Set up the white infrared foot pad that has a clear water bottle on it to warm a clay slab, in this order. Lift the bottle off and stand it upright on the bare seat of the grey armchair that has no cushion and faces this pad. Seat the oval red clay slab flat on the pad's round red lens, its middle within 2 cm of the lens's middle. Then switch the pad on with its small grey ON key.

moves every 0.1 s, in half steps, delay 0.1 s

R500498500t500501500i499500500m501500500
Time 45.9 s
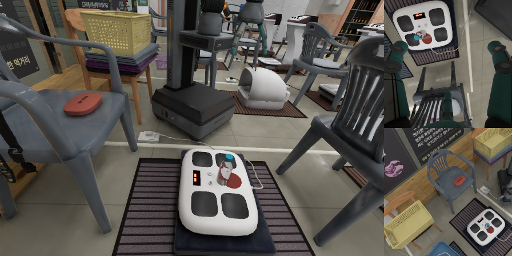C534 R552528439500600500565500576142t500418647i571541647m429541647e540416499

R497504492500506497500t500512500i490494500m510494500
R494510478501516493500
R489518465504534484500t500506500i498499500m502499500
R484522458505552474500t500508502i489494503m511494503
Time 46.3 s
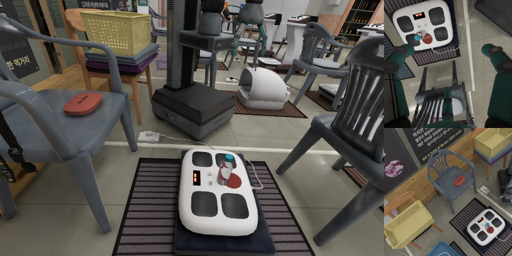C534 R552529437502600500568498573126t500429647i562535647m438535647e540417498

R484522458509568467500t500499500i498499500m502499500
R485520464511576461500t500499499i499499499m501499499
R486516468515580457500t500499499i500500499m500500499
R486516471517580456500t500518501i479488501m521488501
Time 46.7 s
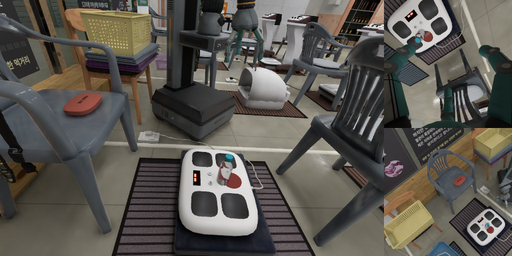C534 R550532430520598502588481544122t500430647i559534648m441534648e534422492

R488514472520580455500t500502500i499499500m501499500
R489514474521578457500t500496499i506503498m494503498
R488514475522578455500
R488514475525578455500
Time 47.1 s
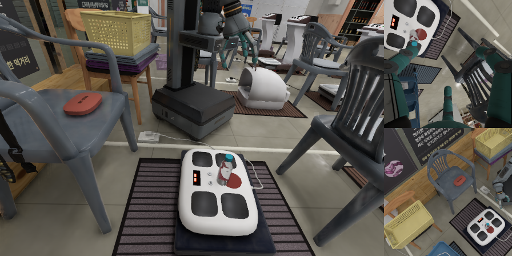C534 R549535426543590498590457500115t500433647i556532648m444532648e525427488

R488514475527576454500
R489516476527576454500
R489516476527576454500
R489516476529574454500
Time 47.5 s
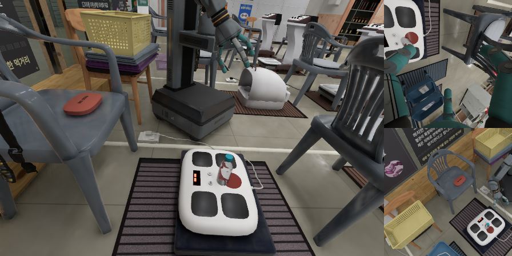C534 R548537422561578488568440458122t500431647i560534646m440534646e517432485

R489514476531574452500
R489516476531574452500
R491516475531574452500
R492518476532572454500
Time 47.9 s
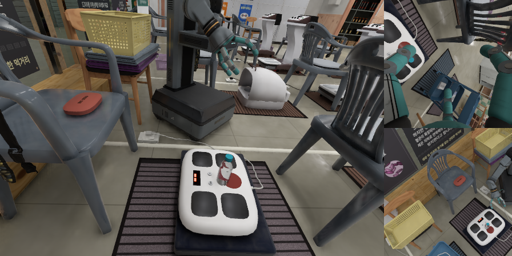C534 R547539417572564472527437427122t500431647i560534646m440534646e511437483

R492516476534572452500
R492516476534572452500
R492518473532574451500
R492516473531574452500
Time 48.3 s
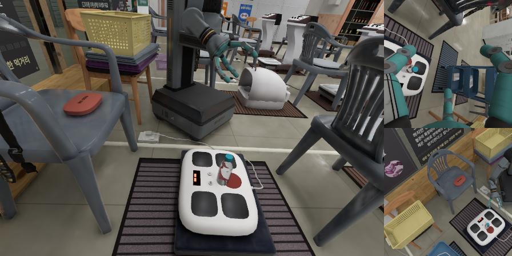C534 R545542413572552454480452415122t500431647i560534646m440534646e509441481

R493518472529574454500
R492518471529574454500
R492522465527574454500
R489526459522574455500
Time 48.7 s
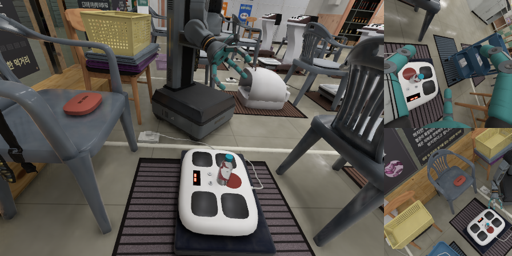C534 R544545407562543434437477426122t500431647i560534646m440534646e510444479

R488528454516564463500
R488528451507548471500
R490522458502532483500
hold
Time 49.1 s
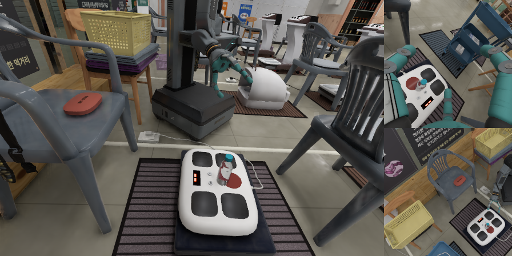C534 R542549399546539420414498450122t500431647i560534646m440534646e516450476

R497504489
hold
hold
hold
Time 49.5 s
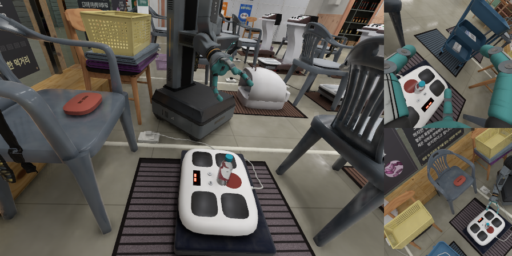C534 R541550397542537417411500454122t500431647i560534646m440534646e517452474

hold
hold
hold
R501496501
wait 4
R500504500
R500512500e499514499
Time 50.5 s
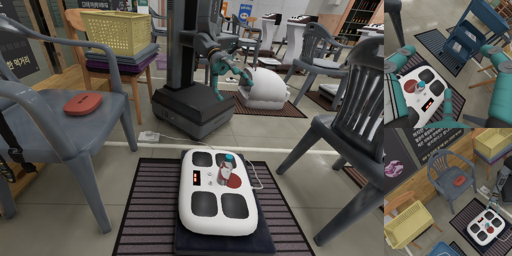C534 R541550397542538417411500454122t500431647i560534646m440534646e517452474

R500524500e499526501
R500536500e499538501
R501546501e499548501
R501556501e499556499
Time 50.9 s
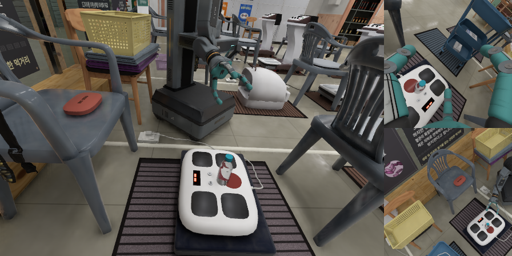C534 R541555397542538418411500454122t500431647i560534646m440534646e517456474

R501564501e498564496
R500560500e498562496
R499556501e499558499
R499554501e497556500
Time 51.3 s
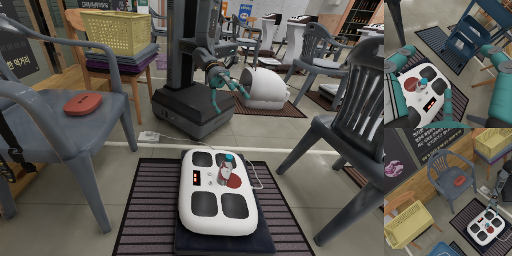C534 R541564397542537417411500454122t500431647i560534646m440534646e517465474

R499554501e499556501
R500556500e500558500
R500556500e500558500
R501554501e500556500
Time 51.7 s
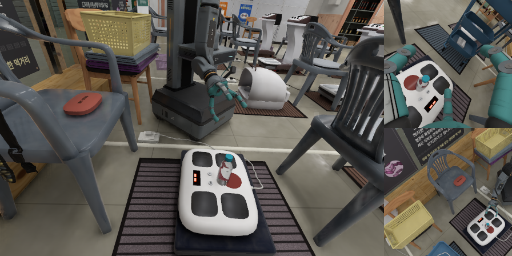C534 R541573397542537417411500454122t500431647i560534646m440534646e517474474

R501552501e500554500
R501550501e500552500
R500550500e500552500
R500550500e500552500
